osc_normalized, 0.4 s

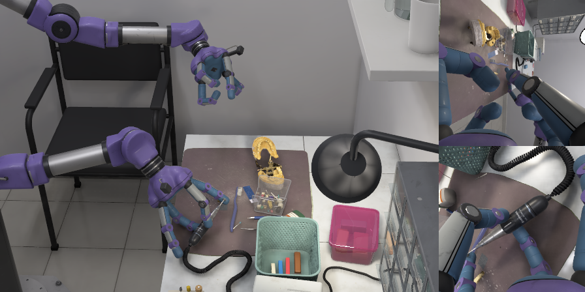R 673 -430 39, 56 -45 -69, -54 43 -72, 18, tips 0 -19 178, 116 0 177, -3 18 177, -116 0 177. L 816 -34 182, 30 -90 -33, 65 -7 76, 15, tips 0 1 179, 34 0 132, 0 -34 132, -34 0 132. Camera 533 -1718 1186, 12 81 -57, 99 -16 -2

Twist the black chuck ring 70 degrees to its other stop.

[0.004, -0.010, -0.058, 0.222, 0.262, -0.008, 0.97, 0.000, 0.000, 0.000, 0.000, 0.000, 0.000, 0.000, 0.000, 0.000, 0.000, 0.000, 0.000, 0.000, 0.000, 0.000, 0.000, 0.000, 0.000, 0.84, 0.000, 0.000, 0.000, 0.000, 0.000, 0.000, 0.000, 0.000, 0.000, 0.000, 0.000, 0.000]
